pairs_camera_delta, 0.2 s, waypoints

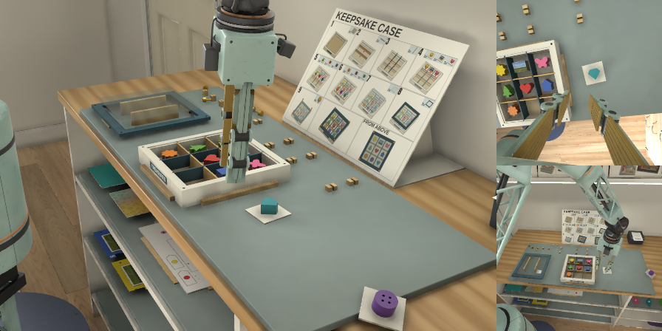R -26 -7 1053, -9 87 48, 20 48 -85, 47. Base. Camera 546, 0 -91 -43

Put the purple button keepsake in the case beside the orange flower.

position x=+60 y=+34 z=-73 rotation rx=+0.5 ry=+6.8 rz=+4.6 | base forward=+0 left=+0 turn_left=+0.0
